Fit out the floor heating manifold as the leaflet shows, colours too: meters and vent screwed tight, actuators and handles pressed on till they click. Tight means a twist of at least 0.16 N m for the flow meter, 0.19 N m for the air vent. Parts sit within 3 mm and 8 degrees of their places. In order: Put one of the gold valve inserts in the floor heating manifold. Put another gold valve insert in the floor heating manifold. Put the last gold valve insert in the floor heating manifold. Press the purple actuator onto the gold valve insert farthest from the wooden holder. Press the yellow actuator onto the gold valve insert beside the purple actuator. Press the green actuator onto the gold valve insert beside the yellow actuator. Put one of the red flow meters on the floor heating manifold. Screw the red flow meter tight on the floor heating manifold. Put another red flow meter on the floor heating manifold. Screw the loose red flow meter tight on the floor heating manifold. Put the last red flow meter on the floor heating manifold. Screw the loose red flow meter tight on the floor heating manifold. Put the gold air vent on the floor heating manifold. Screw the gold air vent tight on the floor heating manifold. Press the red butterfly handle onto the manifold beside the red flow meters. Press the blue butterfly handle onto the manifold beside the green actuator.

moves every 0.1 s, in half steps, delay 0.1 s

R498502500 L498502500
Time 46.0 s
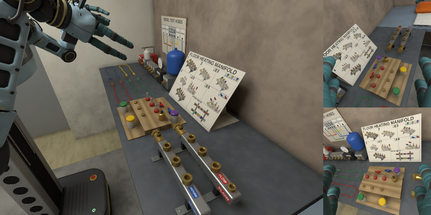C533 R466522375553548570561536429112t519434631i519566631m481566631r481434631e413557298 L424518465576544452439524425112t519566631i519434631m481434631r481566631e351562508

B498499505
B493497517
B487494533
B481492548
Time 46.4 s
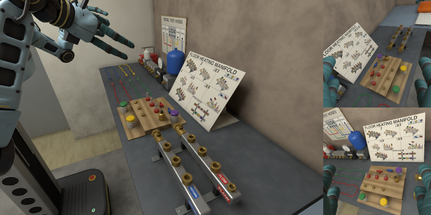C533 R466522378550549572564536431112t519434631i519566631m481566631r481434631e414557299 L421518467577544454441523423112t519566631i519434631m481434631r481566631e347562507

B477490559
R496500498 B475488565
B474487567
B475488565
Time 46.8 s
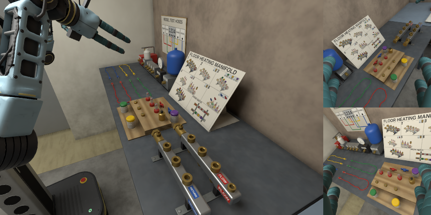C533 R458522392536549580575535444112t519434631i519566631m481566631r481434631e422557305 L398518471585543469456524413112t519566631i519434631m481434631r481566631e321562498

B477490558
B481492546
B487494532
L502502500 B494497516
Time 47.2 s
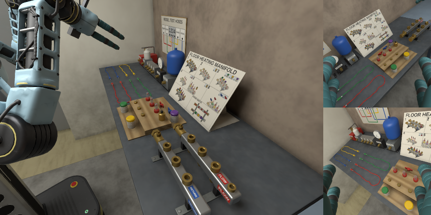C533 R450522403523548584583535457112t519434631i519566631m481566631r481434631e429557312 L377518471589543483471524407112t519566631i519434631m481434631r481566631e295562484

hold
hold
hold
hold
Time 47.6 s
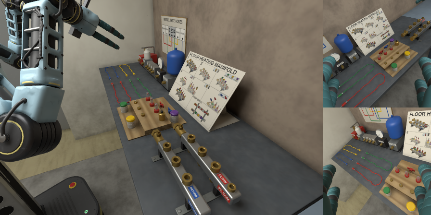C533 R450522404521549585584536458112t519434631i519566631m481566631r481434631e431557313 L376518471589544485472524407112t519566631i519434631m481434631r481566631e292562482

hold
hold
hold
R506520506496504498500t500508500i500492500m500492500r500508500
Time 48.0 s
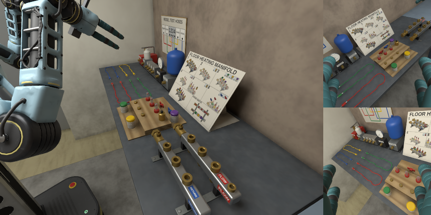C533 R450522404521549585584536458112t519434631i519566631m481566631r481434631e431557313 L376518471589544485472524407112t519566631i519434631m481434631r481566631e292562482

R517542515492508496500t500512500i500488500m500488500r500512500
R529570524488514493500t500511500i500489500m500489500r500511500
R538588532483520491500t500511499i500490499m500490499r500510499
R542602536479522491500t500511500i500489500m500489500r500511500
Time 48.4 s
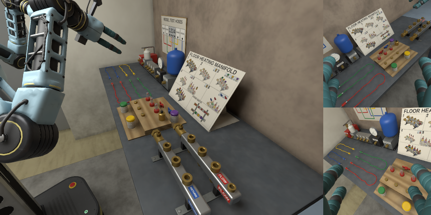C533 R453530407527552581582531452092t519446631i519555632m481555632r481445632e430558312 L376518471589544485472524407112t519566631i519434631m481434631r481566631e292562482

R544606538479524491500t500511500i500489500m500489500r500511500
R546608538479524489500t500512500i500488500m500488500r500512500
R546608540479524489500t500512500i500489500m500489500r500511500
R544610540477524489500t500512500i500489500m500489500r500511500
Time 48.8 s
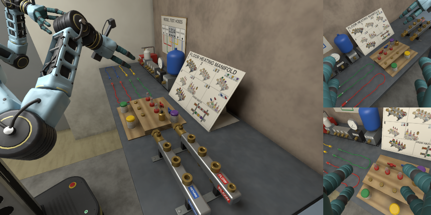C533 R462548414541560569576520438065t519461631i519542631m481542631r481458631e430557312 L376518471589544485473524407112t519566631i519434631m481434631r481566631e292562482

R544610540479522489500t500512500i500488500m500488500r500512500
R542610538479522489500t500505500i500488500m500488500r500512500
R540612536481520489500t500505500i500495500m500495500r500505500
R532616528483516491500i500495500m500495500r500505500
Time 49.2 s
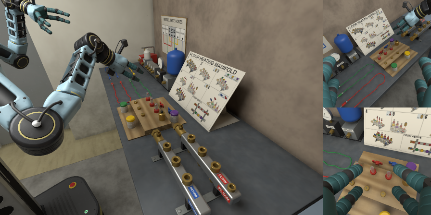C533 R471567420553565555567507427040t519472631i519529632m481529632r481471632e431561319 L376518471589544485473524407112t519566631i519434631m481434631r481566631e292562482

R521620521490512495500t500507499i500492498m500492498r500508498e479532525
R511620511494508496500t500501499i500498499m500498499r500502499e474528507
R502616504t500499500i500499500m500499500r500501500e472524497
R498598500e474520495
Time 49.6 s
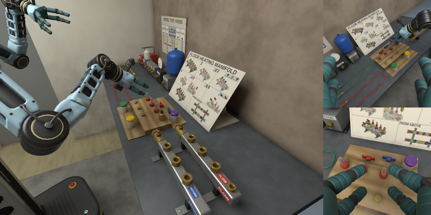C533 R475588424558566547562500422031t519477631i519524630m481524630r481476630e428567325 L376518471589544485472524407112t519566631i519434631m481434631r481566631e292562482

R496576498
R498546498
hold
hold
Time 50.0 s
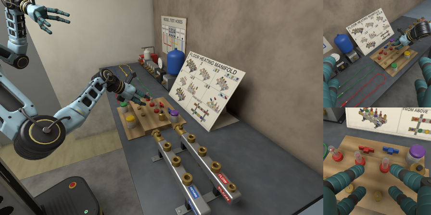C533 R475600424559566546562500422034t519475631i519525631m481525631r481475631e424570325 L376518471589544485472524407112t519566631i519434631m481434631r481566631e292562482

hold
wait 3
Re476522509
R498500500e449542521
Re428556532
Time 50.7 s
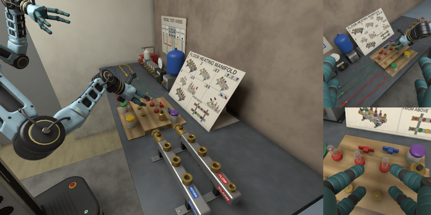C533 R475600424559566547562500422034t519475631i519525631m481525631r481475631e423571325 L376518471589544485472524407112t519566631i519434631m481434631r481566631e292562482

Re418556540
Re414552549
Re419542550
R500504496
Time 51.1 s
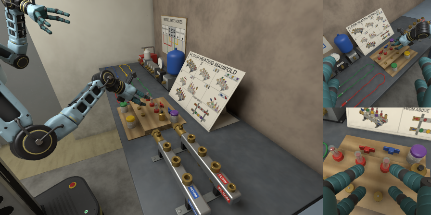C533 R475600424558566547562500422034t519475631i519525631m481525631r481475631e410580331 L376518471589544485472524407112t519566631i519434631m481434631r481566631e292562482

R498504498
hold
hold
hold
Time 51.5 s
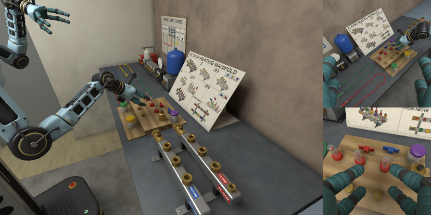C533 R475600424559566546562500422034t519475631i519525631m481525631r481475631e404583335 L376518471589544485472524407112t519566631i519434631m481434631r481566631e292562482

R500524498
R500546498
R500566498
R500572498
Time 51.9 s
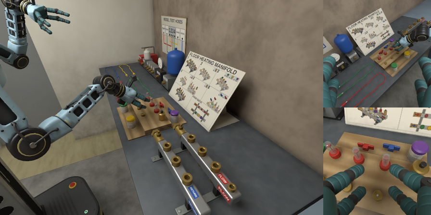C533 R475605424559566546562500422034t519475631i519525631m481525631r481475631e403584335 L376518471589544485472524407112t519566631i519434631m481434631r481566631e292562482

R500570498
R498560498
R498540498
hold
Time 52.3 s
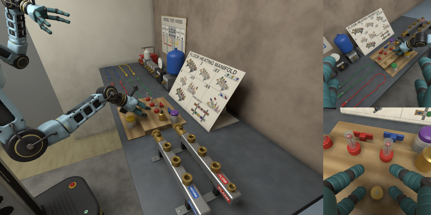C533 R475616424559566546562500421034t519475631i519525631m481525631r481475631e400584335 L376518471589544485472524407112t519566631i519434631m481434631r481566631e292562482

hold
hold
hold
R498502500t500512500i500488500m500488500r500512500
hold
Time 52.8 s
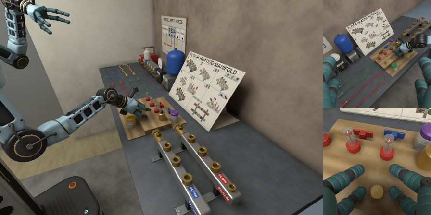C533 R475617424559566546562500422033t519475631i519524631m481525631r481475631e399585335 L376518471589543485472524407112t519566631i519434631m481434631r481566631e292562482

R500502500t500502499i500496499m500495499r500504499
Rt500505498i500491497m500489497r500510497
Rt500506498i500490496m500488496r500511496
hold
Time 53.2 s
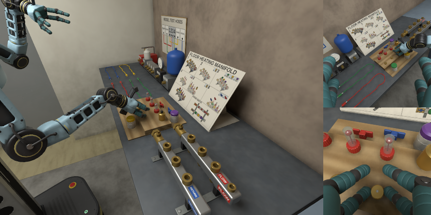C533 R475617424559566546562500422013t519485630i519513630m481517631r481484631e399585336 L376518471589544485472524407112t519566631i519434631m481434631r481566631e292562482

hold
R498498498i500498500
R498488498
R500474498
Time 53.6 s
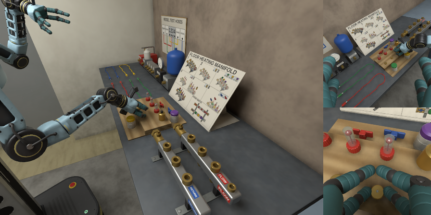C533 R475617424559566546562500422000t519490629i519506628m481516631r481484631e399585336 L376518471589544485472524407112t519566631i519434631m481434631r481566631e292562482

R500462500
R502456496
R507458482500502500500
R514462463500506500500
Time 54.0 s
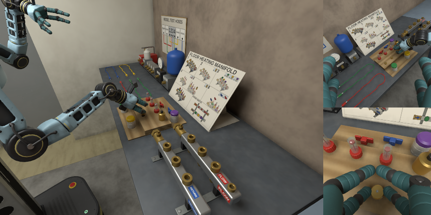C533 R475610423559566546562500422000t519490629i519506628m481516631r481484631e400584335 L376518471589544485472524407112t519566631i519434631m481434631r481566631e292562482

R527466434500512500500e506494464
R537466412500518500500e505490452
R545468395500520500500
R546466389500522500500
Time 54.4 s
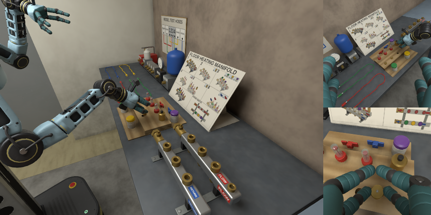C533 R480604412562566542556500417000t519490629i519506628m481516631r481484631e401583330 L376518471589543485472524407112t519566631i519434631m481434631r481566631e292562482

R546466387500522500500
R546466387500522500500
R548468387500522500500e502484454
R548468387500522500500e504482456
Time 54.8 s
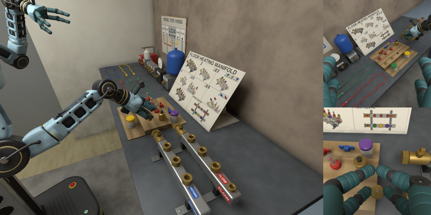C533 R488597392567566534545501411000t519490629i519506628m481516631r481484631e400581321 L376518471589543485472524407112t519566631i519434631m481434631r481566631e292562482

R548466387498522500500e504482460
R548466387498522500500e502482466
R546466387498524500500e502484470
R546468389500524498500e505484474
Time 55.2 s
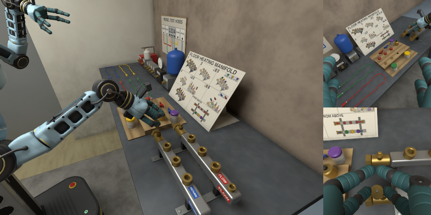C533 R497591373570567526534501406000t519490629i519506628m481516631r481484631e401578314 L376518471589543485472524407112t519566631i519434631m481434631r481566631e292562482

R543480400500520498500
R535496414500516500500
R521520445498512500500
R508536472
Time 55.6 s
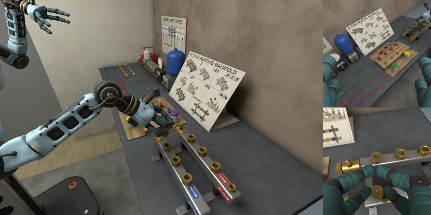C533 R504588356573566518523501403000t519490629i519506628m481516631r481484631e401575310 L376518471589543485472524407112t519566631i519434631m481434631r481566631e292562482

R501534490
hold
hold
hold
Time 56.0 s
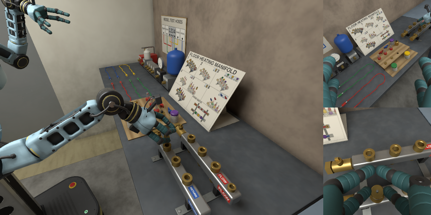C533 R505593354573566516521500402000t519490629i519506628m481516631r481484631e400576310 L376518471589544485472524407112t519566631i519434631m481434631r481566631e292562482

hold
R498510502
R498520502
R500526502
R500528502
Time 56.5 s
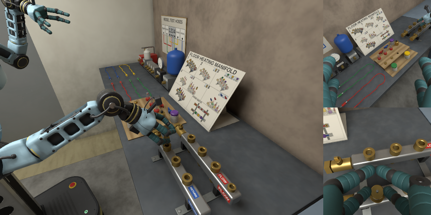C533 R505594354573566516521500402000t519490629i519506628m481516631r481484631e399576311 L376518471589544485472524407112t519566631i519434631m481434631r481566631e292562482

R498530500
R498530500
R498522500e496500496
hold
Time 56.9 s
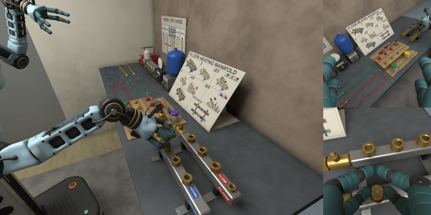C533 R505599354573566516521500402000t519490629i519506628m481516631r481484631e398577311 L376518471589544485472524407112t519566631i519434631m481434631r481566631e292562482

hold
hold
R498502500498500500500
hold
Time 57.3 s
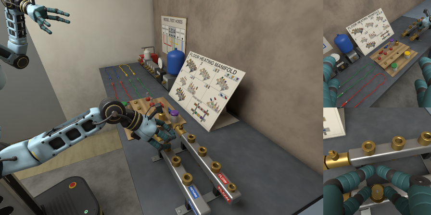C533 R505600354573566516521500402000t519490629i519506628m481516631r481484631e398577311 L376518471589544485472524407112t519566631i519434631m481434631r481566631e292562482

R498504500t500498500i500502500m500491497r500508497
Rt500493501i500509502m500498499r500501499
Rt500487502i500516503m500506500r500494500
R500504498t500487502i500517503m500508500r500491501
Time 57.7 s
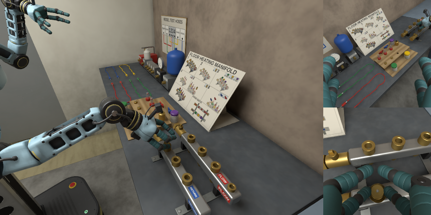C533 R505601354573566515521499402009t519486630i519511629m481517631r481483631e398577311 L376518471589544485472524407112t519566631i519434631m481434631r481566631e292562482

Rm500508500r500491501
Rm500505500r500495500
R498486500t500499500m500502500
R498462500
